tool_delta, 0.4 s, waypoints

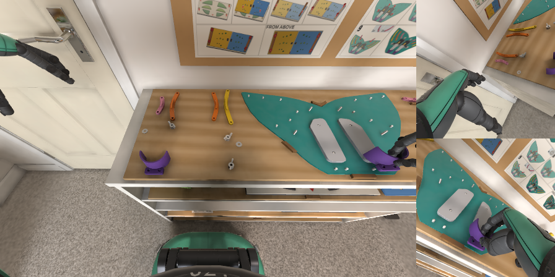R 450 322 169, 0 99 11, 1 -11 99, 0, tips 15 40 123, 23 53 125, 6 53 125, -10 42 56, -22 42 51. L -348 201 259, 0 100 0, -53 0 -85, 96, tips 15 12 123, 21 -106 124, 4 -106 125, -13 -107 122, -28 -104 102. Base. Head 0 43. Camera 392, 0 82 58, 100 0 0

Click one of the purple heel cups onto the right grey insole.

R502501510500501504501t507541473i496479489m498479486r499500500l501499501 L500500500 E500499
